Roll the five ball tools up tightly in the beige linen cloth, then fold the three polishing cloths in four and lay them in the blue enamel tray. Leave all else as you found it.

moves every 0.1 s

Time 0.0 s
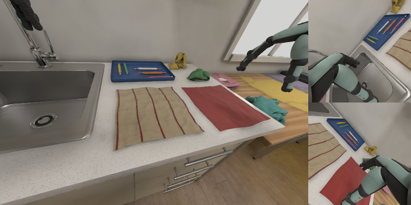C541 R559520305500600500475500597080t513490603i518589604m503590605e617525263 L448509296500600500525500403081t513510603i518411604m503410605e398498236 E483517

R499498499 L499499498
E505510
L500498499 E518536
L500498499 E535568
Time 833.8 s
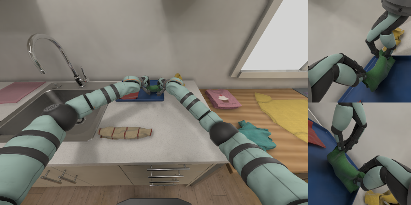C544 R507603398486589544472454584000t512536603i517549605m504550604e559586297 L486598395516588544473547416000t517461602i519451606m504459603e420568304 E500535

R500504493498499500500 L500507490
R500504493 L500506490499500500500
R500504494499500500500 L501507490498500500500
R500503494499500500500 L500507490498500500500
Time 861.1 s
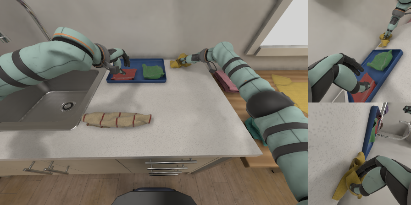C551 R548581401498557582400500498023t513523604i518557605m503561605e578559295 L467559347516593533473537411027t512480604i518441605m503440605e387542283 E500535

Rt500503500i500498500m500498500
Rt501509498i500494499m500496499
Rt501514496i500490497m500494498
Rt501512497i500491498m500494499
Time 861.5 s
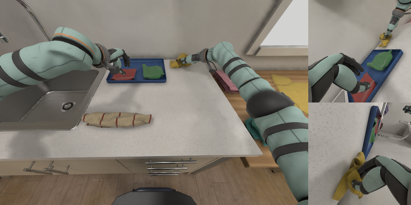C551 R548581401498557582400500498008t514533601i518551603m503557604e578559295 L467559347516593533473537411027t512480604i518441605m503440605e387542283 E500535

hold
Rt500504499i500497500m500497500
Rt500504499i500497499m500497499
R500499498t500505499i500496499m500497500
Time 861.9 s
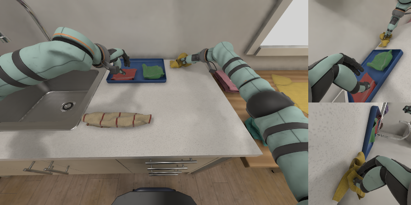C551 R548581401498557582400500498001t514536601i518548603m504553604e578559295 L467559347516593533473537411027t512480604i518441605m503440605e387542283 E500535

Rm500497500
Rt500505499i499495499m500497500
Rt500505498i499494498
Rt500506498m500498499
Ri500494498m500498500
hold
R500498498t501506498i500493498m500498500
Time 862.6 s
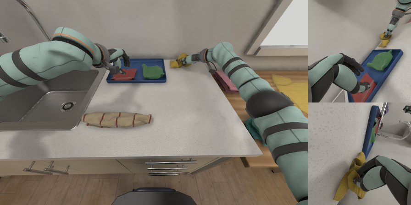C551 R548581402498557582400500498000t514538601i518547604m503549604e578559295 L467559347516593533473537411027t512480604i518441605m503440605e387542283 E500535

Rt501507497
Rm500498499
Ri499493497m500498499
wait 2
R500493495
R500489493
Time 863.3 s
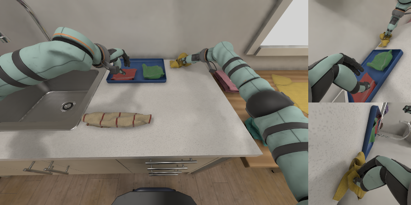C551 R548580401498557582400500498000t514537602i517547604m503548604e579559295 L467559347516593533473537411027t512480604i518441605m503440605e387542283 E500535

R501487493
R501487493
R500487493
R500487492
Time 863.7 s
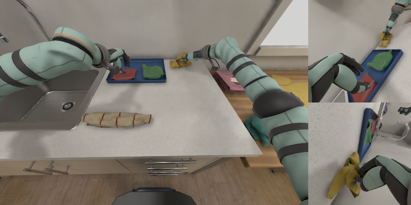C551 R548575399498557582400500498000t514537602i517547604m503548604e582558294 L467559347516593533473537411027t512480604i518441605m503440605e387542283 E500535

R500484490498501501500
R501481487495502502500
R500480486494503503500
R500480486494503503500
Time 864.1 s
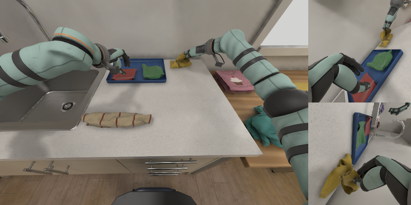C551 R548568394499562578400497501000t514537602i517547604m503548604e587555292 L467559347516593533473537411027t512480604i518441605m503440605e387542283 E500535

R500481486494503503500
R500480486495503503500e507486497
R500480486495503503500
R501480486494504503500
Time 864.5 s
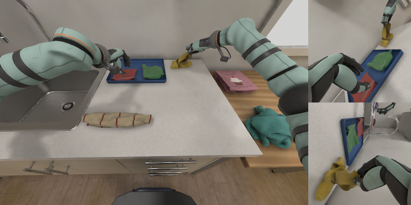C550 R548560389500568573400493506000t514537602i517547604m503548604e592549290 L467559348516593533473537411027t512480604i518441605m503440605e387543283 E500535

R500480487494503502500
R500480487494503502500i500493498
R500480487494503503500
R500482487495503503500
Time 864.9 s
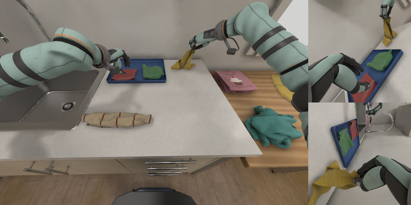C550 R548553384501574567401490512000t514537602i517547604m503548604e594543288 L467559348516593533473537411027t512480604i518441605m503440605e387543283 E500535

R500488491497502502500t501508497i500493497
Rm500498500
R500498499
hold
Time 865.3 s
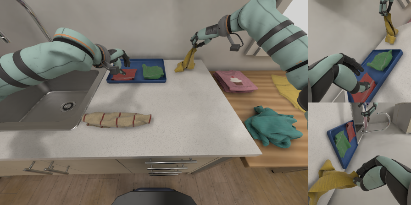C550 R548550382500577564402488514000t514537602i518547604m503547604e595542288 L467559348516593533473537411027t512480604i518441605m503440605e387543283 E500535

Rt500509497i499492497
hold
R500496496m500498499 L500498498499500500500
R499488488499501500500i499491497 L498498492498501497500
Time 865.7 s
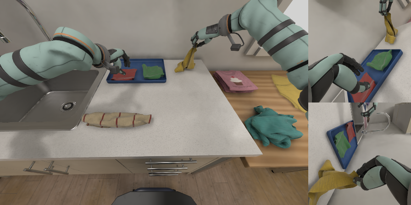C550 R548549380500577564402488515000t514538602i517547605m503547604e595542287 L467559347516593532473536411027t512480604i518441605m503440605e387542283 E500535

R498478478498502501500 L496497485497503494500
R497473473497502502500t501509496m501497499 L494497482496503492500
R498472473497502502500 L494497482496503492500
R498473474497502502500t501510496i500491496 L494498484495503492500
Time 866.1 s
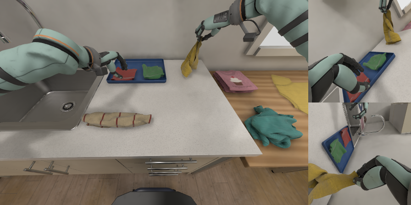C550 R547538370501579561403487519000t514537602i517547605m504547604e600536283 L465559340528592526473534410027t512480604i518441605m503440605e381542277 E500535

R498474475497502502500 L495498484495503492500
R498474475497502502500 L495498484496503492500
R498474474497502502500 L495498483496503492500
R498478470e509485488 L494497483495502492500
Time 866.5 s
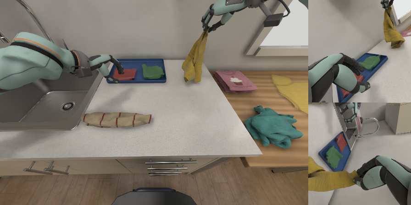C550 R546527358500582558404485522000t514538603i518547605m504547604e604530278 L463558333541590518473531409027t512480604i518441605m503440605e375542270 E500535

R499484467 L494498483495502492500m500501500
R499486466 L495498483496503492500
R499486466 L496497483496503492500
R499486466 L495498483496503492500
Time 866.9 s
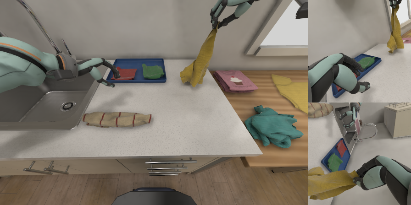C550 R545521343501582558404485522000t514538603i518547605m504547604e610525270 L461557325552585511473528408027t512480604i518441605m503441605e370540261 E500535

R498486465 L495498483496503492500i500501500
R498486465 L495498484495503492500
R499487468 L495498485496503492500
R500491480 L497499490
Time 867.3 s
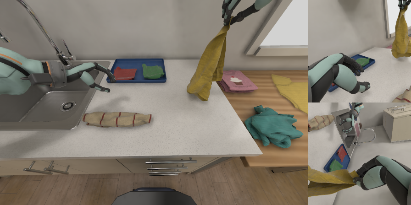C550 R545516330500581558404485522000t514538603i518547605m504547604e614522263 L459557319562579504473526407026t512480604i518442605m503441605e367538253 E500535

L500499496499501499500
L501499500
hold
R500499499
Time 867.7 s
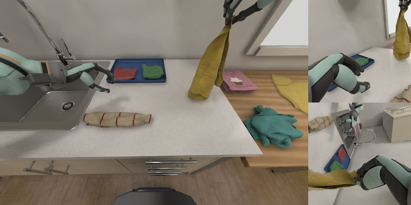C551 R545516329500582557404485522000t514538603i518547605m504547604e614521262 L459557319562579502472525407026t512480604i518442605m503441605e366537252 E500535

hold
L499498497
hold
hold
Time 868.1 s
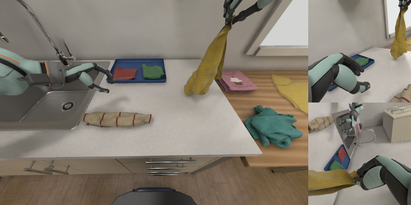C550 R544516329500582558404485522000t514538603i518547605m504547604e614521262 L459557318562579503472525407026t512480604i518442605m503441605e366537251 E500535

hold
R500498499
R500492497e498497503 L500493497e501498501
R500482495e497491503 L500483496e501492500
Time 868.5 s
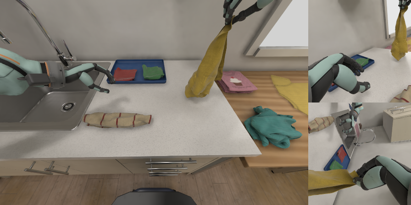C550 R544516329500582557404485522000t514538603i518547605m504547604e614522262 L459557318562579502472525407026t512480604i518442605m503441605e366537251 E500535

R500475495501500500500e496485502 L500475496501500500500e502487500
R500473496e494483503 L500473497e502486502
R500477498e494485504 L500478499e502489503
R500481501e495486503 L500481501e502489502
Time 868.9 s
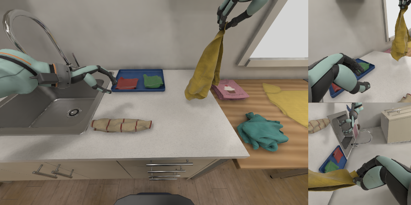C547 R545515335500581558404485522000t514538603i518547605m504547604e612527270 L459557325562578503472526407026t512480604i518442605m503441605e367543258 E500535

R500481502e496484501 L500481501e503487501
R500481501e496484501 L501480500e503486501
R500484500e497485500 L500483499e503486501
R500491501e498491501 L500491500499500500500e502491501
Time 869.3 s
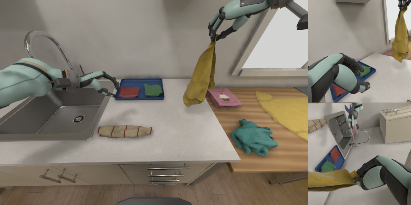C545 R545519341500581558404485522000t514538603i518547605m504547604e611530275 L459560331562579503472525407026t512480604i518442605m503441605e368546263 E500535

R500498501499500500500e498499503 L500498501e502499503
hold
L500500500
hold
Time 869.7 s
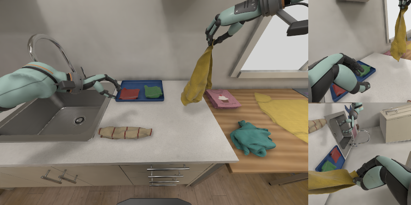C544 R544522344500582557404485522000t514538603i518547605m504547604e610532277 L459563333562578502472524407026t512480604i518442605m503441605e368548265 E500535

hold
hold
hold
R498498499 B500498500
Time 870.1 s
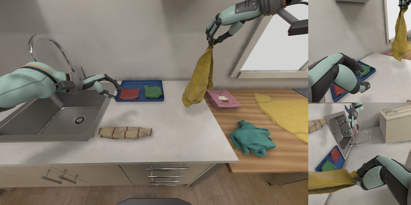C544 R544521343500582557404485522000t514538603i518547605m504547604e610531277 L459563332562578502472525407026t512480604i518442605m503441605e368548265 E500535

R496499500 B500496500
R496499499 B500495500
R495498498 B499493500
R493498498 B499492500
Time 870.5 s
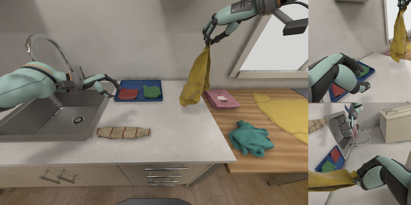C544 R542521343500582557404485522000t514538603i518547605m504547604e609531278 L459563332562578502472524407026t512480604i518442605m503441605e368548264 E500535

R492498498 B500491500
R490498499 B500490500
R489499500 B499488500
R488499500 B499487500
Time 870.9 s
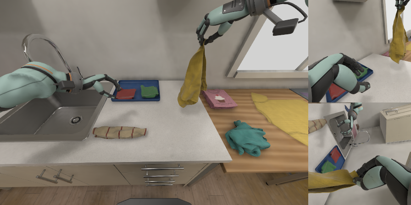C544 R537521344500582557404485522000t514538603i518547605m504547604e607530280 L459563332562578502472524407026t512480604i518442605m503441605e368548264 E500535

R488498498 B500487501
R487498498 B500486501
R485498500 B499485500
R485498500 B499485500
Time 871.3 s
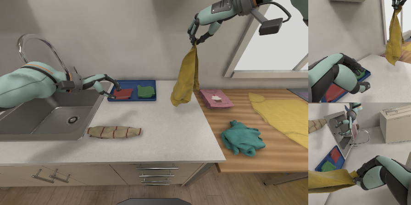C544 R530521344501582557404485522000t514538603i518547605m504547604e603529283 L459563332562578502472524407026t512480604i518442605m503441605e368548264 E500535

R486498498 B499484500
R485498499 B499484500
R485499499 B499484500
R485499499 B500484500
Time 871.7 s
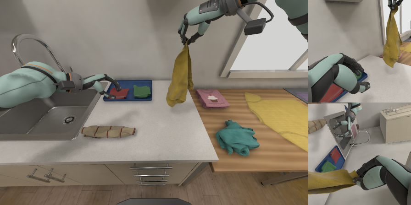C544 R523521345500582557404485522000t514538603i518547605m504547604e598528287 L459563332562579502472525407026t512480604i518442605m503441605e367548264 E500535

R484498500 B500484500
R485498500 B499484500
R486498499 B499485500
R486498498 B499485500
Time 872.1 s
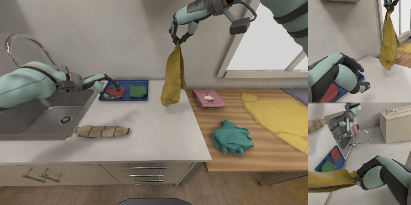C544 R516521345500582557404485522000t514538603i518547605m504547604e594527290 L459563332562579502472525407026t512480604i518442605m503441605e367548264 E500535

R486498499 B499486500
R488499499 B500487501
R489499499 B500488501
R489499500 B500489500
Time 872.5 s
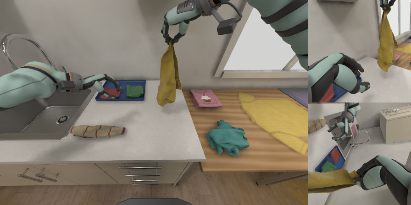C544 R511521345500582557404485522000t514538603i518547605m504547604e590526292 L459563332562579502472524407026t512480604i518442605m503441605e368548264 E500535

R490498499 B499490500
R491498498 B499491500
R493498498 B500492500
R495498498 B500494500
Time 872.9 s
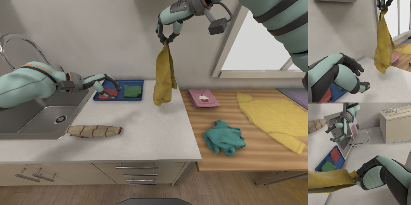C544 R507521346500582557404485522000t514538603i518547605m504547604e587525294 L459562332562579502472525407026t512480604i518442605m503441605e368548265 E500535

R496499500 B500495500
R496499500
B500498500
hold
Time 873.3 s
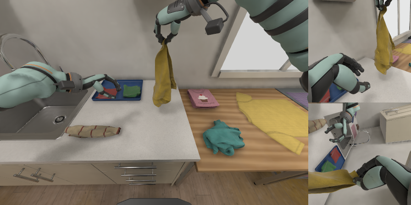C544 R506521346500582557404485522000t514538603i518547605m504547604e586525294 L459563332562578502472525407026t512480604i518442605m503441605e368548264 E500535

hold
R501498498
hold
hold
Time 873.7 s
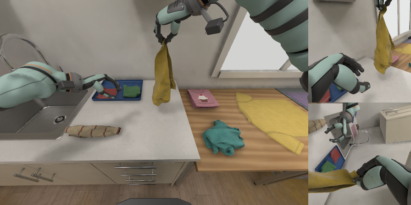C544 R506521346500582557404485522000t514538603i518547605m504547604e586525294 L459563332562578502472525407026t512480604i518442605m503441605e368548264 E500535

hold
hold
hold
hold
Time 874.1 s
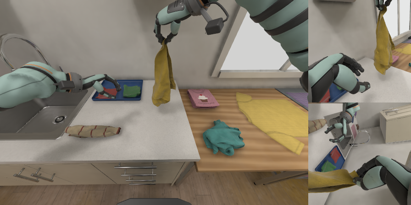C544 R506521346500582557404485522000t514538603i518547605m504547604e586525294 L459563332562578502472525407026t512480604i518442605m503441605e368548264 E500535

hold
hold
hold
hold
R498498501500506504500
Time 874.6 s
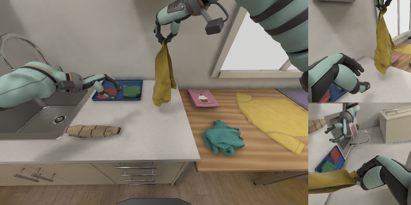C544 R506521346500582557404485522000t514538603i518547605m504547604e586525294 L459563332562578502472525407026t512480604i518442605m503441605e368548264 E500535

R495498503500512508500
R494498503499513509500
R494498503499513509500
R494499503500513509500
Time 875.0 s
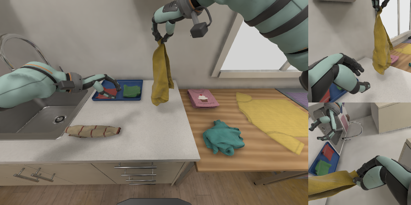C544 R503521348501583556412474540000t514538603i518547605m504547604e585524294 L459563332562578502472525407026t512480604i518442605m503441605e368548264 E500535

R494499503500513509500
R495498504499514509500
R494498504499514508500
R494498503500513508500
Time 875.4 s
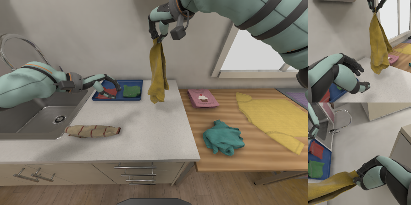C544 R500521350501584555427463558000t514538603i518547605m504547604e582522295 L459563332562578502472525407026t512480604i518442605m503441605e368548264 E500535

R495499503500513509500
R494498503500513509500
R494498503500514509500
R495499504499514509500
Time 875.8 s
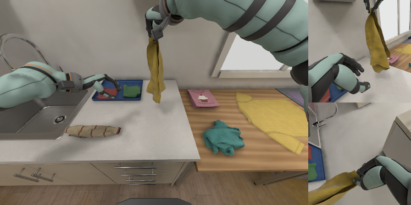C544 R497521352501584554446455571000t514538603i518547605m504547604e578520296 L459563332562578502472525407026t512480604i518442605m503441605e368548264 E500535

R495499504499513509500
R495498503500513509500
R494498503500514508500
R494498503500514508500
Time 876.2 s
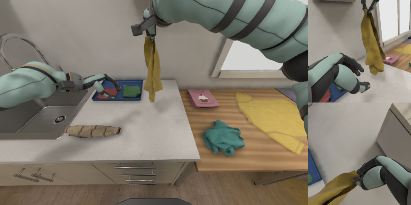C544 R494521354501585553469450581000t514538603i518547605m504547604e571517297 L459563332562578502472525407026t512480604i518442605m503441605e368548264 E500535

R494499503500514509500
R494499503500514509500
R495499503499514508500
R495499504500514508500
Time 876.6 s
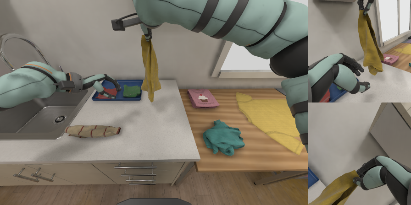C544 R491521357501585552494448585000t514538603i518547605m504547604e563515297 L459563332562578502472525407026t512480604i518442605m503441605e369548264 E500535

R494499504500514508500
R494499503500513508500
R495499503500513508500
R495499503500514509500
